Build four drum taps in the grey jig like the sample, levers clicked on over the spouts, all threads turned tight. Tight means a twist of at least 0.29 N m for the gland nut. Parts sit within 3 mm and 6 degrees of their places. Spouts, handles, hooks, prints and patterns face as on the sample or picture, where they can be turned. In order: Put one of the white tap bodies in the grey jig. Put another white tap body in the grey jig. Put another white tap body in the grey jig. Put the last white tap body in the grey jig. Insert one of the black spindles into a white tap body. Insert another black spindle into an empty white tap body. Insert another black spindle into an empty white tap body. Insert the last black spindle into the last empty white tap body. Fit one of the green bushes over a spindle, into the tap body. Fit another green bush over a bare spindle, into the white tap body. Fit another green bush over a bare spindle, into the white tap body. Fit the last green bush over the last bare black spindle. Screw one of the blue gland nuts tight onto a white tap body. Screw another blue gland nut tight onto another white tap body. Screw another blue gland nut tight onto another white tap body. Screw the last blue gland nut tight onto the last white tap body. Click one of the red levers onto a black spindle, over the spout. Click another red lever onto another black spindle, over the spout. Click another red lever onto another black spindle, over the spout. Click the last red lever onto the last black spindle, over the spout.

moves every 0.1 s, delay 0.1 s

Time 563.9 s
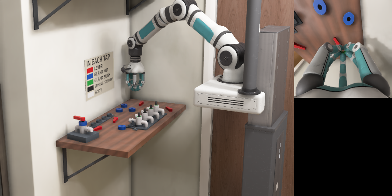C515 R482644848500600501508499600013t500486646i514496646m509512647r491512646l487496646e542534784

R509493448
R509496446
R509498446
R510499446
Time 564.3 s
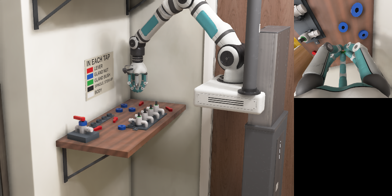C515 R485642826500600501508499600013t500486646i514496646m509512647r491512646l487496646e546519772

R510500446
R509500447
R509500447
R509500447
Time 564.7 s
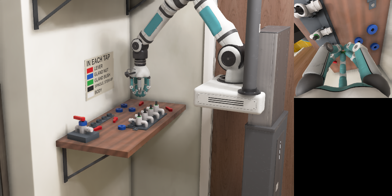C515 R489642802500600501508499600013t500486646i514496646m509512647r491512646l487496646e550510760

R510500447
R509501450
R508503456
R507504463
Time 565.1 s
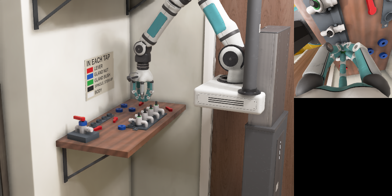C515 R493642780500600501508499600013t500486646i514496646m509512647r491512646l487496646e553505750

R506505472i489503494m492490493
R504505481
R502504490
R502502496
